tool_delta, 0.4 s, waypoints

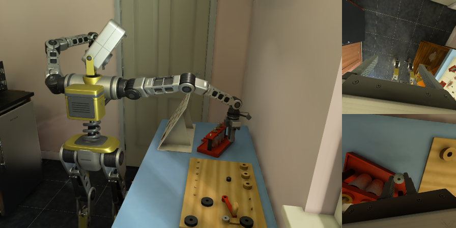R 353 669 1422, 0 100 0, 18 0 -98, 26. L -521 399 1955, 0 100 0, 99 0 -15, 110. Base. Camera 1626, 1 35 94, 100 -3 0

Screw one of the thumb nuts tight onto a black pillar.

R520381438500500518474 L500499500 B500500500
